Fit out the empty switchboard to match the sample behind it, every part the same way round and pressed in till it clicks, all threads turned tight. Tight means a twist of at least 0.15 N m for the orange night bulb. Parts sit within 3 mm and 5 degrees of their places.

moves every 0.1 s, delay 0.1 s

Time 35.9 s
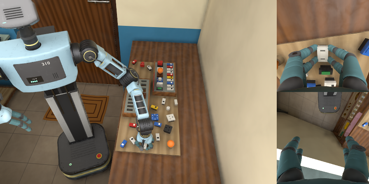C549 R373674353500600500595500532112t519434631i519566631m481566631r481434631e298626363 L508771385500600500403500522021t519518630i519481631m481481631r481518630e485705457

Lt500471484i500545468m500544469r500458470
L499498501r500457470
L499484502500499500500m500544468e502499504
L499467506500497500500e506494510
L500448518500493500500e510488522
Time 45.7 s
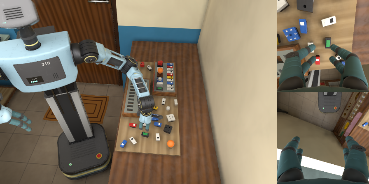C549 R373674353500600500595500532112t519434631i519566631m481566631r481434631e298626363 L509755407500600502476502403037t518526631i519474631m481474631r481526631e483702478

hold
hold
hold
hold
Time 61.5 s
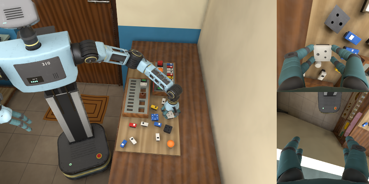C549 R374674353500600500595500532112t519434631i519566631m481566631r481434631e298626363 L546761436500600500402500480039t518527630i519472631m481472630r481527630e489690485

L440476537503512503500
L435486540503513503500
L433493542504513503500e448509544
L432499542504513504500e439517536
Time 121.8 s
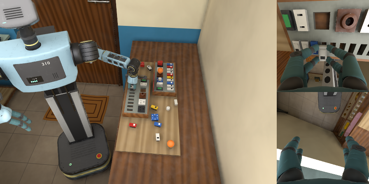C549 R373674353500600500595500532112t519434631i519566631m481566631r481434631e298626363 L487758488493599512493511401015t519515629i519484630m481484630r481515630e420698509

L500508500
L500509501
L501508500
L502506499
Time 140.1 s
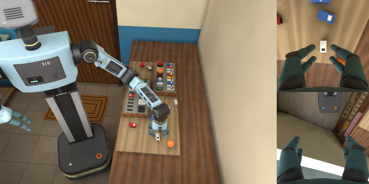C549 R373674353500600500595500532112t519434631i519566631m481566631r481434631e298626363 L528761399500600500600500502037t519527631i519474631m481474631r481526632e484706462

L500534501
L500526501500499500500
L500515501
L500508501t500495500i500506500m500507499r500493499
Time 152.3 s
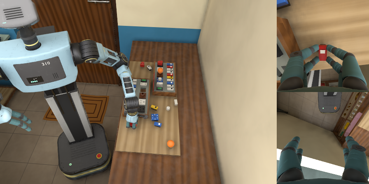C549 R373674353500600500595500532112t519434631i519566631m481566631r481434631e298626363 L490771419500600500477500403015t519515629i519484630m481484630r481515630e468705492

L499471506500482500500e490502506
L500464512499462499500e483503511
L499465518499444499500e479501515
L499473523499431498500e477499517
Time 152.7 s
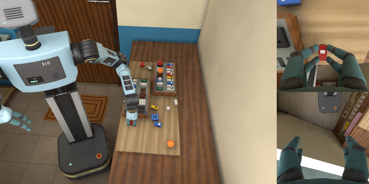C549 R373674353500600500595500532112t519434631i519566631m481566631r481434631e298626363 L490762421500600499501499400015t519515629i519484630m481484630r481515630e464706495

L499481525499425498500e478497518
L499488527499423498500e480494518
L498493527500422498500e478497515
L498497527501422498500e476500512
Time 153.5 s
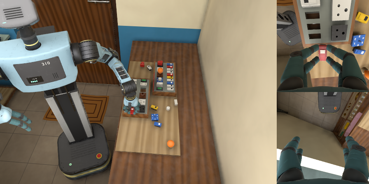C549 R373674353500600500595500532112t519434631i519566631m481566631r481434631e298626363 L489755437505600504599494509015t519515629i519484630m481484630r481515630e450704503

L494502528503422499500e481500505
L494504528503422499500e480500504
L493506528503424500500e478501503
L493509524503435500500e481500503
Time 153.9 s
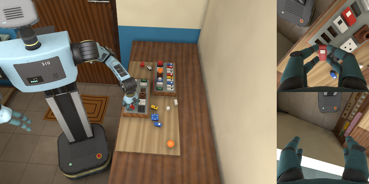C549 R373674353500600500595500532112t519434631i519566631m481566631r481434631e298626363 L487755445502600508567493574015t519515629i519484630m481484630r481515630e445704505

L494511519502450501500e483502500
L496509512502469500500
L498506506501484500500
hold
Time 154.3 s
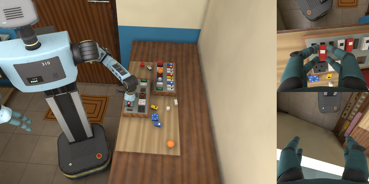C549 R373674353500600500595500532112t519434631i519566631m481566631r481434631e298626363 L485758452495599510513491599015t519515629i519484630m481484630r481515630e439704505

hold
hold
hold
L500504500
L500507501
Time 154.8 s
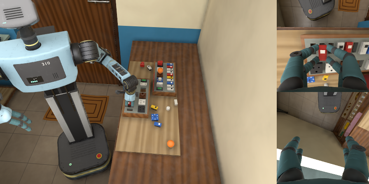C549 R373674353500600500595500532112t519434631i519566631m481566631r481434631e298626363 L485758452495599510507490599015t519515629i519484630m481484630r481515630e438705505

L500509501t500472484i500543467m500543466
L500508501
L501506499
L502504497
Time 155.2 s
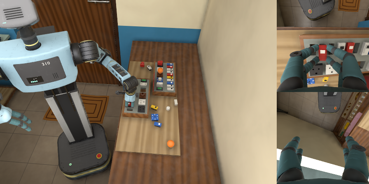C549 R373674353500600500595500532112t519434631i519566631m481566631r481434631e298626363 L485761452495599510508490599015t519515629i519484630m481484630r481515630e438705505

L501503498497500498500
L500502500494500497500
L499503502491500495500
L499503503490500495500
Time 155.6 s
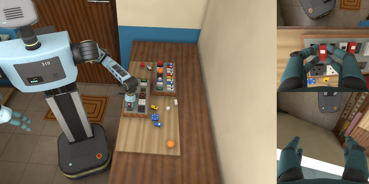C549 R373674353500600500595500532112t519434631i519566631m481566631r481434631e298626363 L485761452497600507507493600015t519515629i519484630m481485630r481515630e436704506

L499505503
L499505502
L499505501
hold
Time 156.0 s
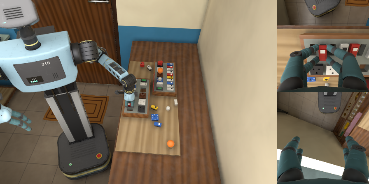C549 R373674353500600500595500532112t519434631i519566631m481566631r481434631e298626363 L485762452500600500507500600015t519515629i519484630m481484630r481515630e431703507

hold
hold
hold
Lt500485494i500525487m500525487r500475488
Lt500499500i500499500m500499500r500499500
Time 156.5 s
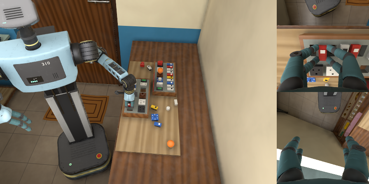C549 R373674353500600500595500532112t519434631i519566631m481566631r481434631e298626363 L485763452501600499507500600015t519515629i519484630m481484630r481515630e431702507

Lt500502500i500498500m500498500r500502500
Lt500504500i500496500m500496500r500504500
Lt500507500i500494500m500494500r500507500
Lt500508501i500493500m500493500r500508500
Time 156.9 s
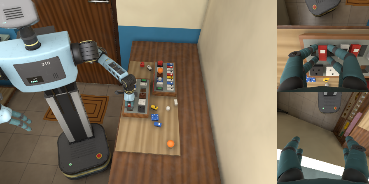C549 R373674353500600500595500532112t519434631i519566631m481566631r481434631e298626363 L485763452501600499507500600022t519519630i519480630m481481631r481519631e431702507

Li500495500r500506500
hold
L500497501
L499489501
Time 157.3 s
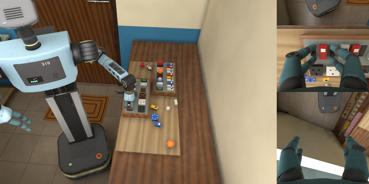C549 R373674353500600500595500532112t519434631i519566631m481566631r481434631e298626363 L485763452501600499507501600035t519526631i519475631m481474631r481526631e431702507

L499487500501500501500t500489500i500511500m500511500r500489500
hold
Lt500488500i500511500m500511500r500489500
L500500500t500497499i500504499m500505499r500496499
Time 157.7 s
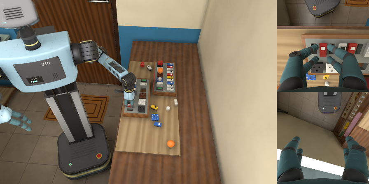C549 R373674353500600500595500532112t519434631i519566631m481566631r481434631e298626363 L485759452500600500507500600017t519516631i519483631m481483631r481517631e431702507

L500502500t500487495i500520492m500520492r500480492
Lt500497499i500505499m500505499r500495499
L500503501t500486494i500520490m500520490r500480490
Lt500503503i500495504m500495504r500505504
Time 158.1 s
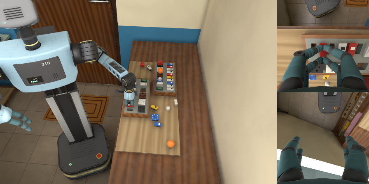C549 R373674353500600500595500532112t519434631i519566631m481566631r481434631e298626363 L485760452500600500507500600000t519508629i519494628m481493628r481507628e432702507

L500506501t500495498i500508496m500509496r500491496
L500512500t500505502i500493503m500494503r500506503
L500516500t500503502i500495503m500496502r500504502
L500516500t500503502
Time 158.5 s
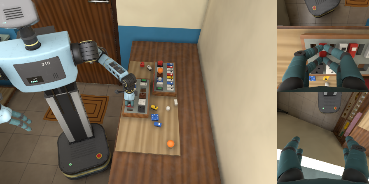C549 R373674353500600500595500532112t519434631i519566631m481566631r481434631e298626363 L485761452500600500507500600000t519509630i519494628m481492629r481507629e432702507

L500516501i500494503
Li500493504r500505503
Lt500502501i500492504m500498501r500506504
Li500491504r500507504
Li500490505r500508504
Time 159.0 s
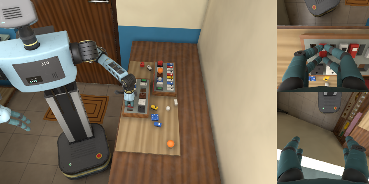C549 R372674353500600500595500532112t519434631i519566631m481566631r481434631e298626363 L485762452501600500507500600000t519510630i519494628m481490630r481507629e432703507

Li500489505m500497501r500509505
Lt500503501i500488505
L500509501t500508501i500481505m500491501r500516505
L500497500t500510501i500479505m500490501r500518505
L507488501500503501500t500518501i500469504m500485500r500528504
L521482504500510500500t500511500i500480502m500490500r500533504
L539481507499521500500t500505500i500496499r500511500
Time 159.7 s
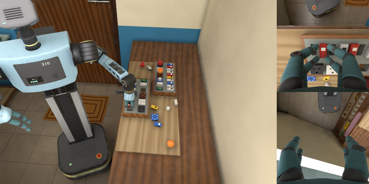C549 R373674353500600500595500532112t519434631i519566631m481566631r481434631e298626363 L485761452500600500508500600027t519520631i519477633m481481631r481519632e432703507

L558487510500531500500i500505498m500498500r500497498
L572493511500539500500r500491498
L581497512500543500500i500504499
L584498512499544500500
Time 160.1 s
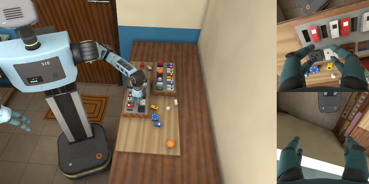C549 R373674353500600500595500532112t519434631i519566631m481566631r481434631e298626363 L503756456499600500541500591036t519525631i519473631m481475631r481527631e451699508

L584498512499545499500
L584499512499545498500
L585499513500545498500
L585501513500545498500
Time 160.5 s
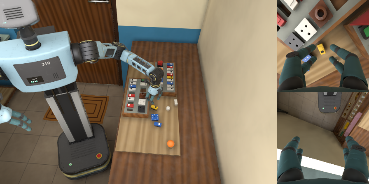C549 R373674353500600500595500532112t519434631i519566631m481566631r481434631e298626363 L530756460498600500579502561035t519525631i519475631m481475631r481526631e471692503

L585504512500545498500
L575509512500540498500
L559513510500532497500
L539512509500521497500
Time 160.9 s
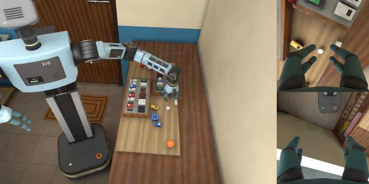C549 R374674353500600500595500532112t519434631i519566631m481566631r481434631e298626363 L555758464497600499598503519034t519525631i519475631m481475631r481526631e488686489

L521509506
hold
hold
hold
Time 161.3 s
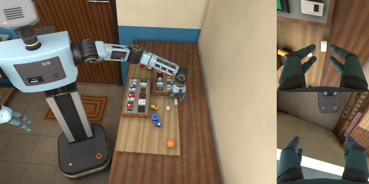C549 R374674353500600500595500532112t519434631i519566631m481566631r481434631e298626363 L562760465499600499600501505034t519525631i519475631m481475631r481526631e492685485

hold
L499501501
hold
L499503501
L500517501500501500500
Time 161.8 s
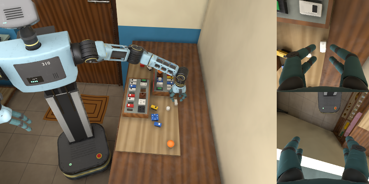C549 R374674353500600500595500532112t519434631i519566631m481566631r481434631e298626363 L562761466500600500600500505034t519525631i519475631m481475631r481526631e491685485

L500531501500502500500
L500533500
L500525500
L500515500
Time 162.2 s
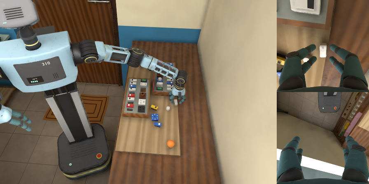C549 R374674353500600500595500532112t519434631i519566631m481566631r481434631e298626363 L563768466499600500600501504034t519525631i519475631m481475631r481526631e492687481

Lt500493500i500506500m500506500r500494500
Lt500495500i500504500m500504500r500496500
Lt500490497i500515496m500515496r500486496
L499500500t500495500i500504500m500505500r500496500
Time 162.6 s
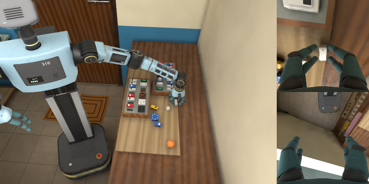C549 R373674353500600500595500532112t519434631i519566631m481566631r481434631e298626363 L563771466500600500600500504026t519520631i519478631m481479631r481522631e493688478

Lt500495500i500504500m500504500r500496500
Lt500496499i500507498m500507498r500493498
L499500501t500484491i500527486m500527486r500474487
Lt500473484i500541472m500540472r500460473
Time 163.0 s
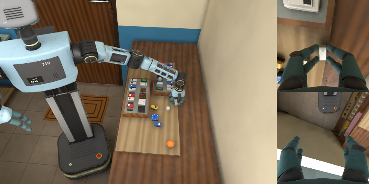C549 R374674353500600500595500532112t519434631i519566631m481566631r481434631e298626363 L563771466500600500600500504015t519515630i519484630m481485630r481516630e492688478

Lt500472482i500542468m500542468r500459469
Lt500473484i500541469r500459470
hold
hold
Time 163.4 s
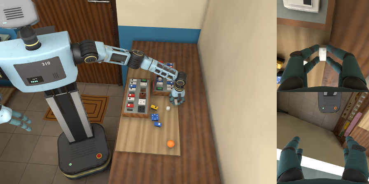C549 R374674353500600500595500532112t519434631i519566631m481566631r481434631e298626363 L563771466500600500600500504013t519514629i519485630m481486630r481515629e492688478

L499499501
hold
hold
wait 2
L499484500
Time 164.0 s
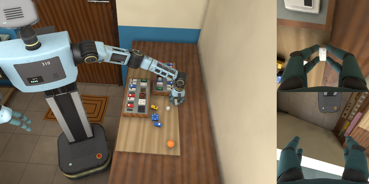C549 R374674353500600500595500532112t519434631i519566631m481566631r481434631e298626363 L563771466500600500600500504013t519514629i519485630m481486630r481515629e492688479

L498466501500502500500
L494444504500505500500e492480536
L486431508500510500500e486480543
L473430517500522500500e473492548
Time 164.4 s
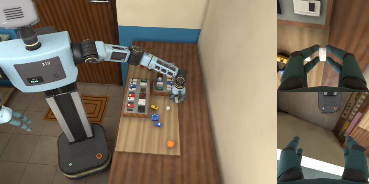C549 R374674353500600500595500532112t519434631i519566631m481566631r481434631e298626363 L562762466500600500600500502013t519514629i519485630m481486630r481515629e491685485

L459438528500535500500e459507548
L445458540501549500500e446519547
L435476548501558500500e435523544
L428490552501563501500e428521540
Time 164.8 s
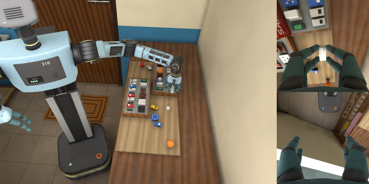C549 R374674353500600500595500532112t519434631i519566631m481566631r481434631e298626362 L552743472501600499596499471013t519514629i519485630m481486630r481515629e480685500

L425497553501566501500e423519533
L423499552501567502500e420515526
L424503551501566502500e419514517
L431519546501560502500e424513508
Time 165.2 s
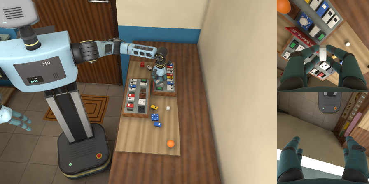C549 R373674353500600500595500532112t519434631i519566631m481566631r481434631e298626362 L529740487501600500555499416013t519514629i519485630m481486630r481515629e456692511

L442537538501550501500e434518496
L460547525501535501500e454518490
L476545514500520501500e473515489
L488532506
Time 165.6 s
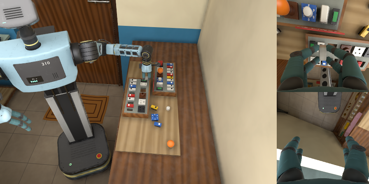C549 R373674353500600500595500532112t519434631i519566631m481566631r481434631e298626363 L509750500501600501497501400013t519514629i519485630m481486630r481515629e433698511

hold
L498508501
Lt500474485i500542468m500541467
hold
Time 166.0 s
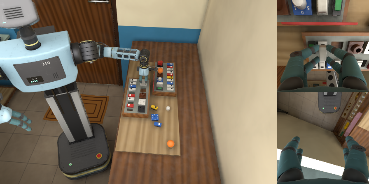C549 R373674353500600500595500532112t519434631i519566631m481566631r481434631e298626363 L507756501500600500492500400013t519514629i519485630m481486630r481515629e431699510

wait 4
L500501500
hold
hold
L500505500501501500500
L500507500
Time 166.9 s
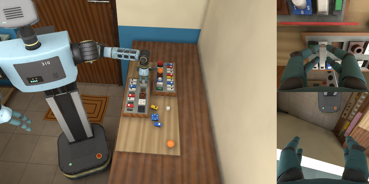C549 R373674353500600500595500532112t519434631i519566631m481566631r481434631e298626363 L507756501500600501492501400013t519514629i519485630m481486630r481515629e431699510

L500508500
L500507500
L500506500
L499506500t500475486
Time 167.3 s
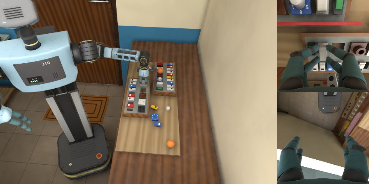C549 R373674353500600500595500532112t519434631i519566631m481566631r481434631e298626363 L507759501500600501492501400013t519514629i519485630m481486630r481515629e432699509

L499505500
L500506500
hold
hold
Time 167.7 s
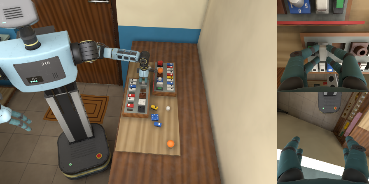C549 R373674353500600500595500532112t519434631i519566631m481566631r481434631e298626363 L507759501500600501492501400013t519514629i519485630m481486630r481515629e432699509

hold
L500508500
L500513500
L500515500
L501516500
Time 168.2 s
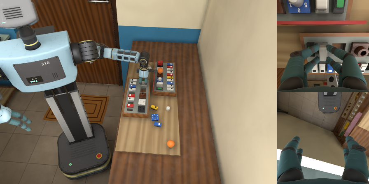C549 R373674353500600500595500532112t519434631i519566631m481566631r481434631e298626363 L507760501500600502492502400013t519514629i519485629m481486630r481515629e432699509

L501513500
Lt500473484i500541470m500540470
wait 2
L500508500t500485493i500524488m500524488r500477488
L500505500t500501500i500501500m500501500r500501500
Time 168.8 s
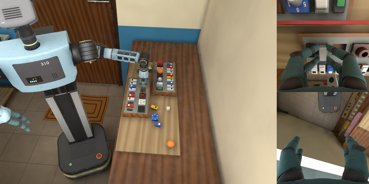C549 R373674353500600500595500532112t519434631i519566631m481566631r481434631e298626363 L507761501500600502492502400013t519514629i519485629m481486629r481515629e432700509

L500503500t500502500i500498500m500498500r500502500
L500502500t500504500i500496500m500496500r500504500
L500501500t500508501i500492501m500492501r500507501
L500497500t500510502i500491501m500490501r500509502
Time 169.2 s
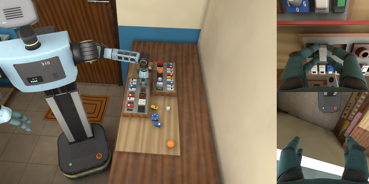C549 R373674353500600500595500532112t519434631i519566631m481566631r481434631e298626363 L507762501500600501492501400020t519518629i519482630m481482630r481518629e432700509

L500488500t500507502i500493501m500492501e499499501
L500480503t500507501i500493501m500493501r500507501e499496503
L499477514t500508500i500491500m500491500r500509500e497496503
L497480529500501500500i500492500r500508500e495498501
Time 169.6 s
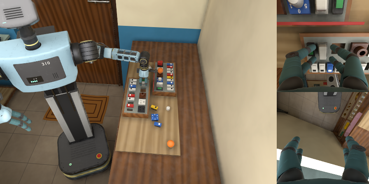C549 R373674353500600500595500532112t519434631i519566631m481566631r481434631e298626363 L507759501500600501492501400036t519526631i519474631m481474631r481526631e432699509

L495486549499502500500t500505500e493496503
L494491566499503500500e495496502
L493496577500503500500m500499500e499495503
L492498582500504500500e504493505
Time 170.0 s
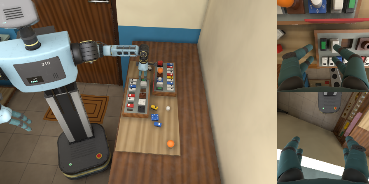C549 R373674353500600500595500532112t519434631i519566631m481566631r481434631e298626363 L506753517500600500489500401051t519534631i519467631m481467631r481533631e430698510

L492500584e511495504
L492502584500504500500e517491507
L492507583e524488508
L492514579501503500500e531490505
